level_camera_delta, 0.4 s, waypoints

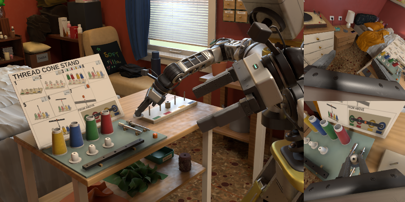R -71 521 1312, -66 74 8, 11 0 99, 23. L 80 224 576, -88 46 10, 5 -12 99, 110. Base. Camera 1407, -1 34 94, 100 4 0

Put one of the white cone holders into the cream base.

R543492615500522500477 L500500500 B500500500
